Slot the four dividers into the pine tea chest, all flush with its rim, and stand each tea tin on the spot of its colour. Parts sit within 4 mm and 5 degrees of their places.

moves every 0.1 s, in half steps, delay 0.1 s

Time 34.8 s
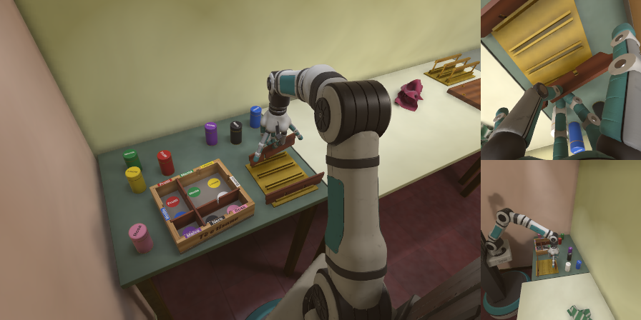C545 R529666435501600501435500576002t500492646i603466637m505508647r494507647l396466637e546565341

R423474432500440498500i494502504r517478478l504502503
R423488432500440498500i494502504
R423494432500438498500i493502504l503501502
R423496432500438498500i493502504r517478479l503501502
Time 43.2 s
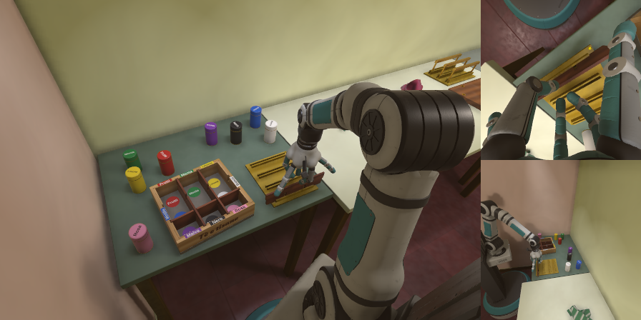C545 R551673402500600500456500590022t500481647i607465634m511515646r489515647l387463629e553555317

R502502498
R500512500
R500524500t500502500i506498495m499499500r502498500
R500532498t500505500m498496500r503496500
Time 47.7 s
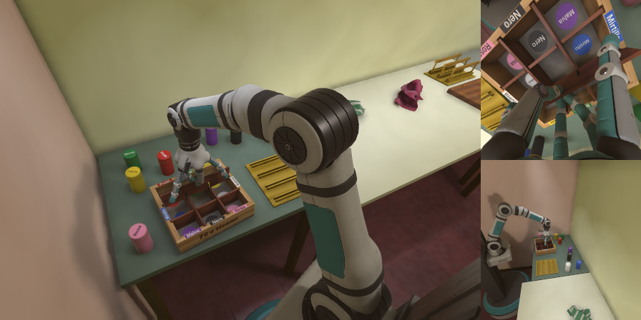C545 R467670392503600495447506584002t500492646i595469643m506507646r495507647l411471645e526563327

R500520500500500502500
R504510499505500503500
R506506501507500505500
R506506499
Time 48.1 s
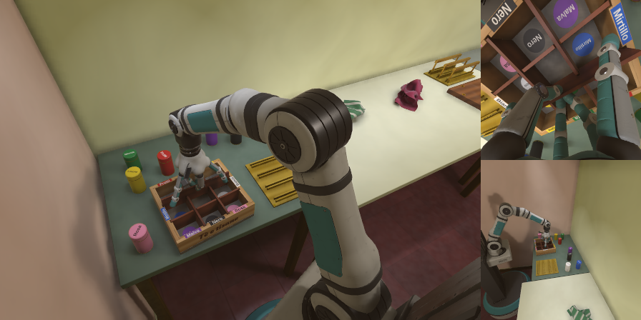C545 R466674392502600496447504584002t500492646i595469643m506508646r495507647l411471645e525563328

R504512499502500502500
R502516498504500497500
R500516498503500495500
R500514498
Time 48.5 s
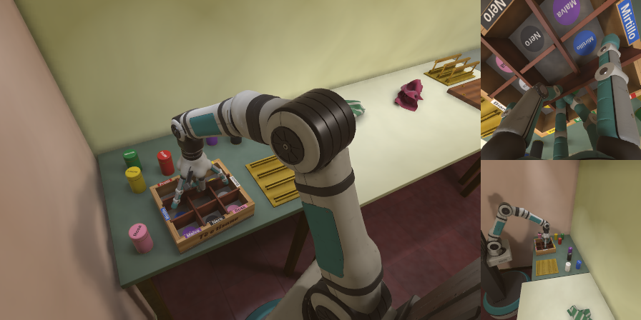C545 R467676392501600499447501584002t500492646i595469643m506507646r495507647l411471645e525563327

R500508498t500522484i504499498m487483486r513482485
Rt500508496i501499499m495494496r505493496
R502496500t500499500i499500500m500501500r500501500
R502492500i499500501
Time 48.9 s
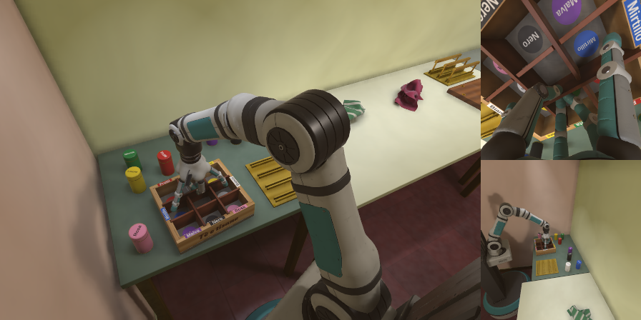C545 R466679392503600500447502585003t500491647i596469642m506508646r494508647l411471645e524564328

R502484500t500500499m500500499r500500499
R504470497t500500499m500500499r500500499
R507458493500502502500t500498499i502500499m501502499r498502499l496499498
R511468484501502504500t500493499i507498495m503505499r496505499l489497494
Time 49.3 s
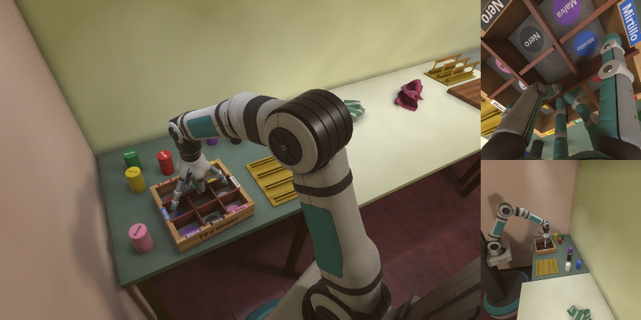C545 R466676392503600500447502585007t500489647i596469643m508510647r493509647l411471645e525563327

R515488479501500504500t500492500i509497494m504506500r496506500l484495491
R512508486i511496491m503504501l485495490
R505516495t500497501l487496490
R502516500l491497493
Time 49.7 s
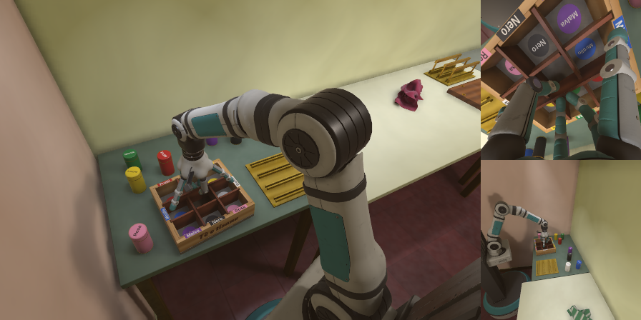C545 R469673389500600500447500585020t500482646i605466636m511515646r489515647l395466636e528561323

R502512500i506498495l494498495
R502508500
R502506500i503499497
R502504500m500501500
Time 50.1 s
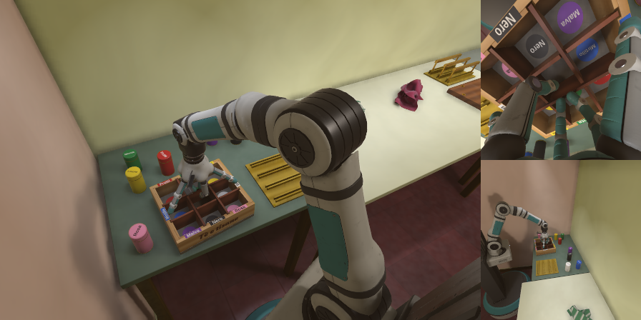C545 R468675389500600500447500585022t500481647i612464630m511515647r489515647l388464630e528561324

hold
hold
R504490497
R504478497m500502501
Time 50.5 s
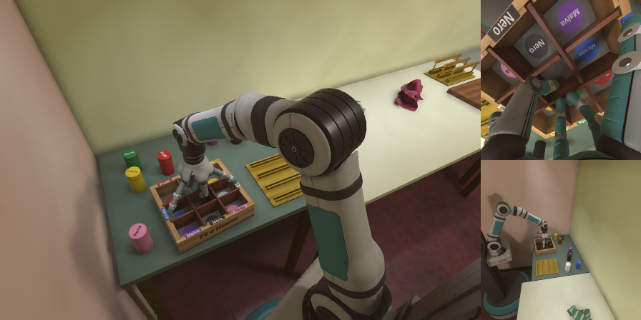C545 R468676389500600500447500585021t500481647i612464629m511515646r489515646l388464630e528561324

R502462500
R502454500m500500501l499500499
R502460500m500499500
R502472500
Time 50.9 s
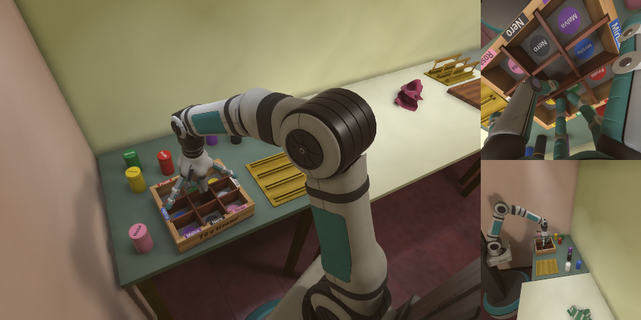C545 R469667388500600500447500585022t500481647i612464629m511516647r489515647l387464629e530559321

R502486500
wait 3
Rt500497501i499500501m502503501r498503501l502500501
Rt500480506i493502506m512517506r488517506l508502507
Rt500457506i483505512m527537506r473537506l517505512
